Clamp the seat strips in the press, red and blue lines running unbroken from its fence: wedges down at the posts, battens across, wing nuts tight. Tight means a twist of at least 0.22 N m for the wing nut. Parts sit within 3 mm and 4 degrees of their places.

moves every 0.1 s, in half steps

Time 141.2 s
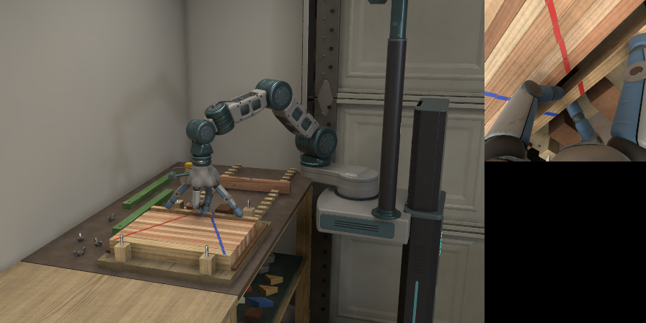C517 R468659636500600500531501595012t500484656i619500642m500515657r381500643e525573676

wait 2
R500500500t500517491i495500504m500473482r505500504
Rt500505498i499500501m500491496r501500501
Rt500499500i499500500m500501500r501500500
Rt500498500i499500500m500502500r501500500
Ri499500500r501500500
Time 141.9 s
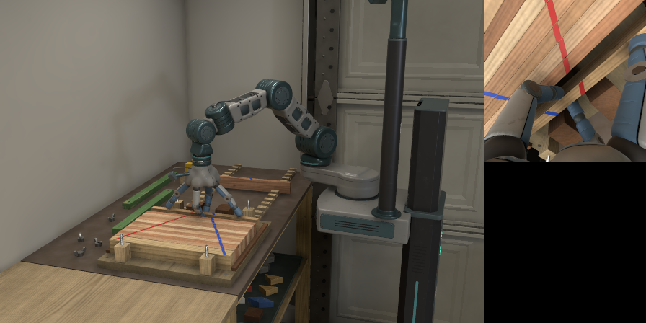C517 R468659637500600500531501595016t500484656i619500642m500519658r382500642e525573676

Rt500498500i501500500r499500500
R499496497497500501500i501500500
R499484497492500502500t500497500m500498498
R498474499487502505500t500497501
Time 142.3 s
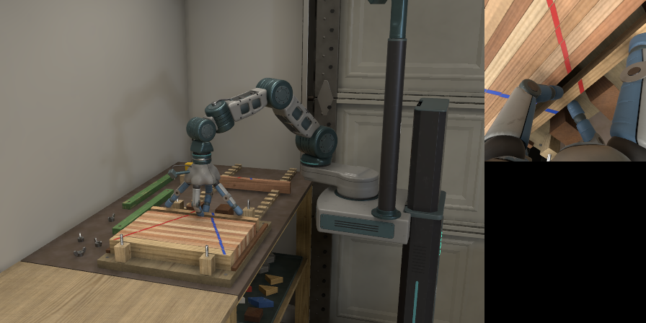C517 R468657636498600496531504595017t500482656i620500642m500518657r380500642e526572678

R496472499484508513500
R492478497482516522500t500493501i501500499m500509501r499500499
R489484495482522526500t500481501i503500498m500522501r498500498
R487492494478524524500t500469501i504500497m500533501r497500497
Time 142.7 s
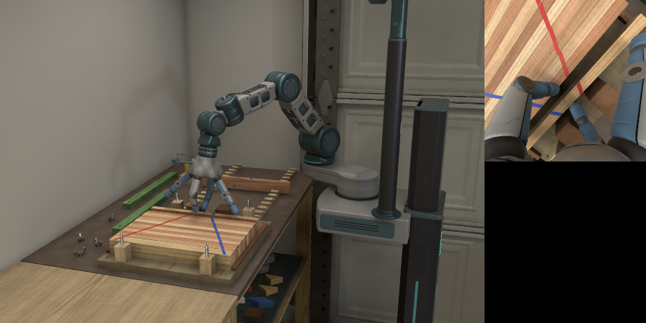C517 R466653635482597484540522589041t500469657i621500641m500530657r380500641e533568684

R486500495470520515500t500469501m500532501r497500497
R487504498463512508500i502500498m500522500r497500497
R488508499461508504500
R491512499466506503500
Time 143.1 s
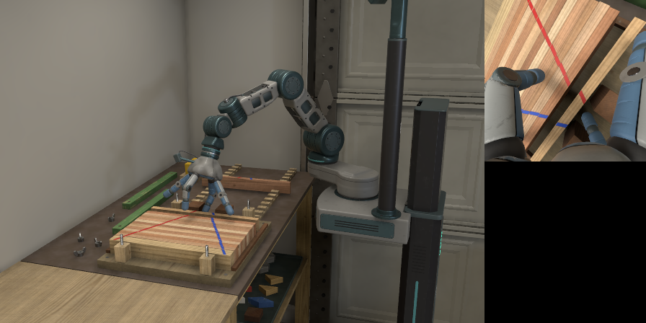C517 R463654633473589463546545576093t500443658i624500639m500556658r377500639e536567692

R494524498480504501500
R495532494
R493526478
R490512466
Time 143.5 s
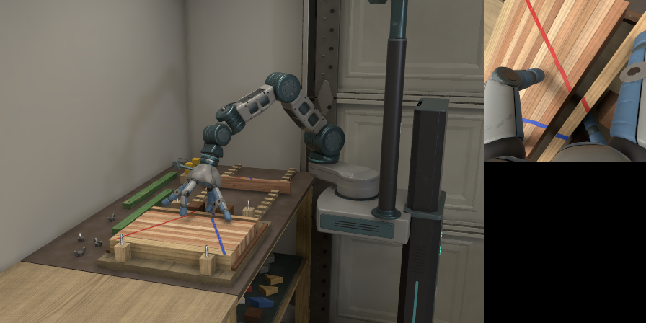C517 R461659630473587458547550573095t500443658i624500639m500557657r376500638e534569692

R488502468
R493500475
R494500481
R496500485
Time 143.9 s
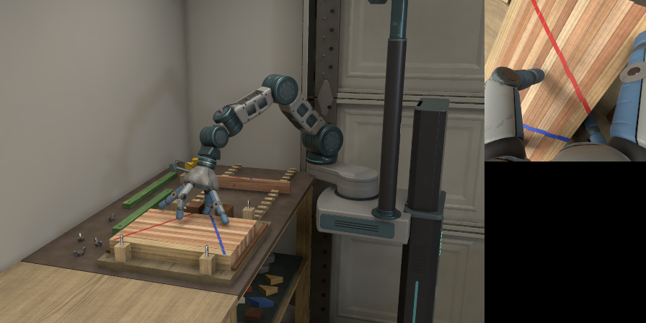C517 R460659626473587459547549573098t500443658i624500639m500560657r376500638e531570689

R496500488497500501500
R498500492m500495500
hold
Rm500492501
R501496496m500491501
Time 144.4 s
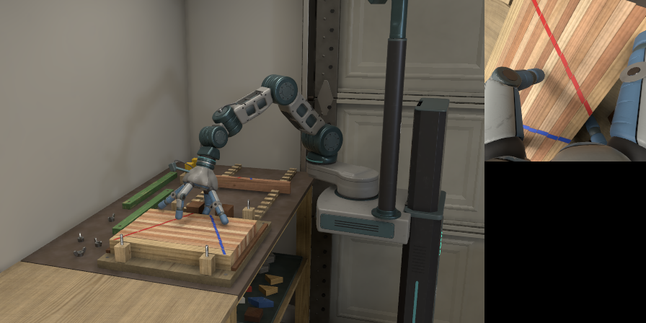C517 R460659625473587459547549573100t500443658i624500639m500562657r376500638e531571688

R501476498m500490501
R504456505m500489500
R508446513503496499500m500488500
R514452522509492497500t500507500m500499500
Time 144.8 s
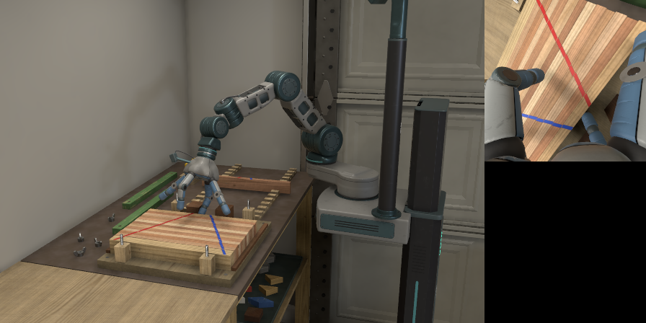C517 R461650627474588459546548575092t500443658i624500639m500554658r376500638e533568690

R518464530517484493500t500512500m500505500
R523472538524478487500t500512499m500509499e498500506
R525476542526476487500t500513499
R527480548526478487500t500513500
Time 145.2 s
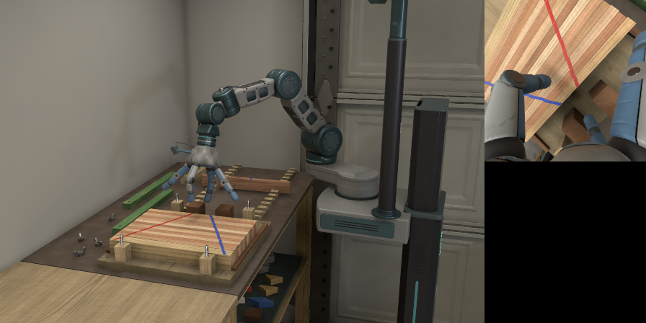C517 R466645635486595471537532587085t500458657i624500639m500562657r376500638e534566691

R530484558522480489500t500512500m500501500
R531488571517486493500t500512500
R534494587511492498500t500512500
R535498597506498502500t500509500m500499500
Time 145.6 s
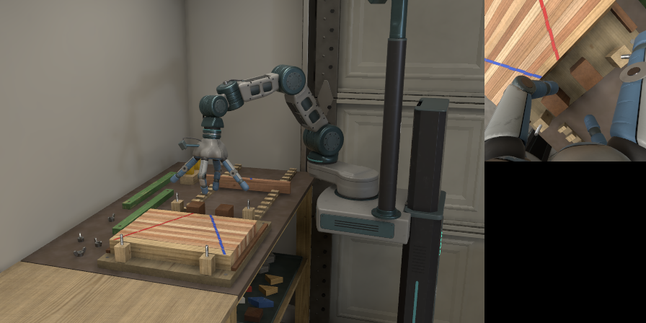C517 R473643651492598481530521593070t500474658i624500639m500563657r376500638e538563696

R534502602504500505500t500505497i499500501m500485499r501500501
R533504603504500505500t500504500i500500499m500494500r500500499
R534504602504500505500m500488500
R534504602i501500499m500488500r499500499
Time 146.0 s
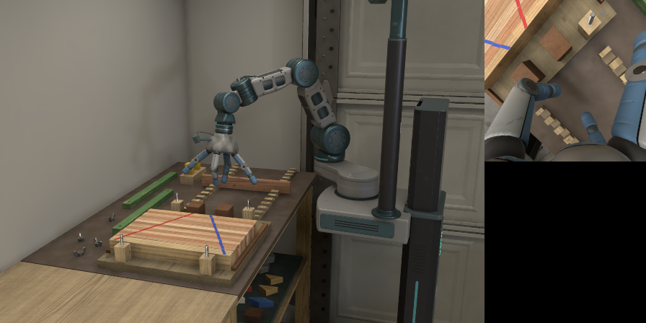C517 R480644673488598483529520594055t500479657i623500638m500553657r377500638e551559707

R533504603503502502500
R533504603503502502500m500488500
R534504602504502505500m500488500
R533504603m500488500
